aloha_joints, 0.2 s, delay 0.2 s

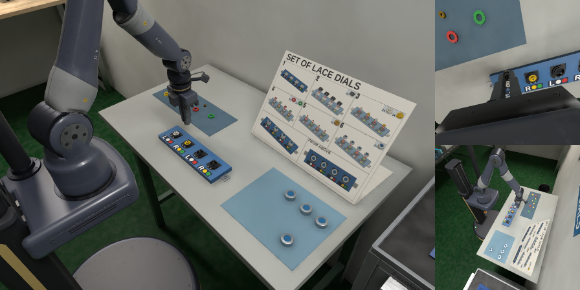R joints -11 39 104 1 37 9, 441 75 71, 1 1 -100, 1 -100 -1, 11. Torso joints 525. Base. Camera -6 -703 710, 45 61 -65, 77 -63 -6
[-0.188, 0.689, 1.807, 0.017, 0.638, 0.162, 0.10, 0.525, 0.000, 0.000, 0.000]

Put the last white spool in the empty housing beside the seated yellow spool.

[0.051, 0.636, 1.929, 0.011, 0.572, -0.073, 0.08, 0.525, 0.000, 0.000, 0.000]
